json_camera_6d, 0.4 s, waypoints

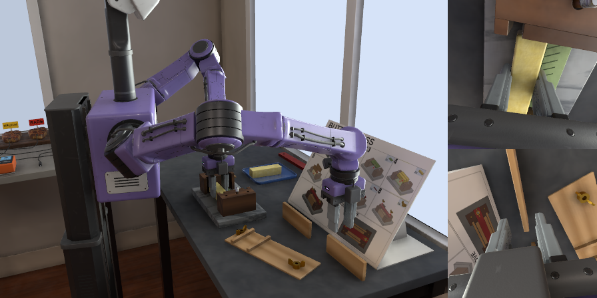R 292 187 1079, 3 94 33, -92 16 -37, 36. L -16 139 1407, 3 94 33, 93 -14 33, 31. Base. Camera 651, -3 -94 -33
{"right": {"position": [0.292, 0.187, 1.079], "rotation": [0.398, 0.296, -0.869, -0.917, 0.158, -0.366], "gripper": 0.036}, "left": {"position": [-0.016, 0.139, 1.407], "rotation": [-0.358, -0.301, 0.884, 0.933, -0.143, 0.330], "gripper": 0.031}, "base": [0.000, 0.000, 0.000]}

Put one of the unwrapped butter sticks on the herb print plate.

{"right": {"position": [0.292, 0.187, 1.079], "rotation": [0.398, 0.296, -0.869, -0.917, 0.158, -0.366], "gripper": 0.036}, "left": {"position": [-0.016, 0.139, 1.407], "rotation": [-0.358, -0.300, 0.884, 0.933, -0.143, 0.330], "gripper": 0.038}, "base": [0.000, 0.000, 0.000]}
